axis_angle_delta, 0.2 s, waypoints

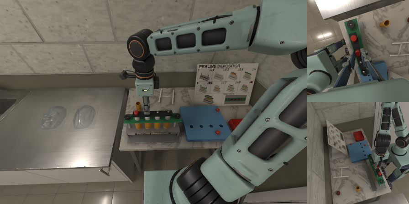R 332 152 245, 0 0 -100, 100 0 0, 21. Base. Camera -1 132 647, 68 -2 -74, -3 -100 0

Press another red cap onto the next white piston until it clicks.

position: 0.0 -0.1 -0.8; rotation: -0.20 -0.93 0.30 0.1; gripper: 1.1
